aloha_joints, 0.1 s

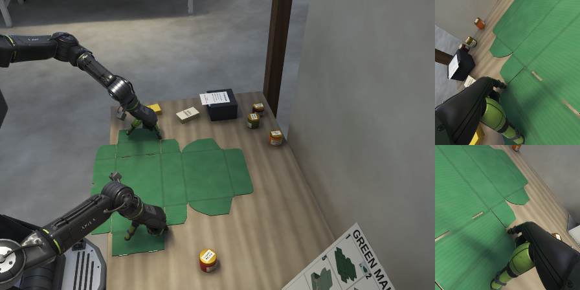R joints 46 46 -63 95 47 -63 31, 497 -222 23, -19 -6 -98, 94 26 -20, 74, tips 15 -16 121, 21 104 125, 5 40 64, -10 37 59, -21 38 54. L joints 58 48 -82 97 43 -64 50, 494 237 23, -19 12 -97, -98 9 20, 74, tips 15 16 122, 18 -106 124, 6 -40 64, -9 -38 58, -21 -37 55. Torso joints 447. Base. Camera 584 -932 989, 12 74 -67, 99 -16 1
[1.018, 0.844, -1.429, 1.700, 0.754, -1.120, 0.880, 0.78, 0.015, 0.016, 0.122, 0.018, -0.106, 0.124, 0.006, -0.040, 0.064, -0.009, -0.038, 0.058, -0.021, -0.037, 0.055, 0.795, 0.809, -1.095, 1.659, 0.827, -1.102, 0.534, 0.77, 0.015, -0.016, 0.121, 0.021, 0.104, 0.125, 0.005, 0.040, 0.064, -0.010, 0.037, 0.059, -0.021, 0.038, 0.054, 0.447, 0.000, 0.000, 0.000]

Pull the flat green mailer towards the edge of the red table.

[0.994, 0.876, -1.433, 1.778, 0.731, -1.142, 0.917, 0.75, 0.015, 0.016, 0.121, 0.023, -0.102, 0.126, 0.006, -0.040, 0.064, -0.009, -0.038, 0.059, -0.020, -0.037, 0.054, 0.757, 0.858, -1.091, 1.741, 0.811, -1.112, 0.582, 0.79, 0.015, -0.016, 0.122, 0.024, 0.110, 0.123, 0.005, 0.040, 0.064, -0.010, 0.037, 0.059, -0.020, 0.037, 0.055, 0.447, 0.000, 0.000, 0.000]
